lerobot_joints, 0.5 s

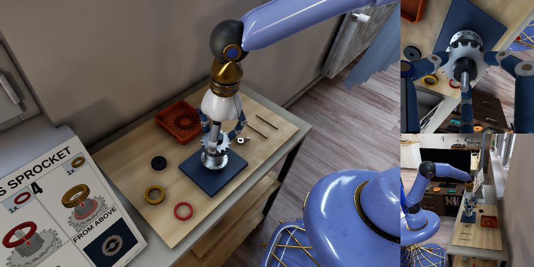R joints 35 28 58 105 -26 61 -132, 483 81 140, 1 2 -100, -96 26 0, 58, tips 0 -37 146, 31 17 146, -34 18 146. Torso joints 405. Camera 311 477 635, 32 -58 -75, -86 -51 2
{"j1.pos": 35.0, "j2.pos": 27.7, "j3.pos": 58.2, "j4.pos": 105.3, "j5.pos": -26.0, "j6.pos": 61.1, "j7.pos": -131.8, "grip.pos": 41, "thumb_x.pos": 0.0, "thumb_y.pos": -37.3, "thumb_z.pos": 146.2, "index_x.pos": 30.6, "index_y.pos": 16.6, "index_z.pos": 146.3, "middle_x.pos": -33.9, "middle_y.pos": 18.1, "middle_z.pos": 146.2, "t1.pos": 404.7}

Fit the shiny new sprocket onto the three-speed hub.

{"j1.pos": 35.2, "j2.pos": 27.4, "j3.pos": 58.4, "j4.pos": 105.2, "j5.pos": -25.8, "j6.pos": 61.3, "j7.pos": -132.0, "grip.pos": 52, "thumb_x.pos": 0.0, "thumb_y.pos": -46.5, "thumb_z.pos": 146.1, "index_x.pos": 40.5, "index_y.pos": 23.6, "index_z.pos": 146.2, "middle_x.pos": -40.1, "middle_y.pos": 22.9, "middle_z.pos": 146.2, "t1.pos": 404.7}
